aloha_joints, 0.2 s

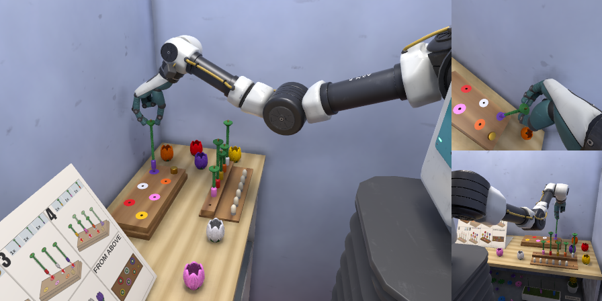R joints 56 18 57 21 -78 -15, 669 -382 205, 0 0 -100, 99 10 0, 22, tips 15 29 125, 24 65 125, 7 66 125, -10 41 62, -21 40 56. Torso joints 418. Base. Camera 292 452 597, 16 -86 -48, -98 -20 3
[0.976, 0.317, 0.999, 0.366, -1.361, -0.270, 0.23, 0.015, 0.029, 0.125, 0.024, 0.065, 0.125, 0.007, 0.066, 0.125, -0.010, 0.041, 0.062, -0.021, 0.040, 0.056, 0.418, 0.000, 0.000, 0.000]

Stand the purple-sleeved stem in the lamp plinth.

[0.962, 0.310, 1.004, 0.361, -1.352, -0.265, 0.07, 0.015, 0.032, 0.123, 0.024, 0.064, 0.125, 0.006, 0.064, 0.125, -0.010, 0.041, 0.062, -0.021, 0.040, 0.055, 0.418, 0.000, 0.000, 0.000]
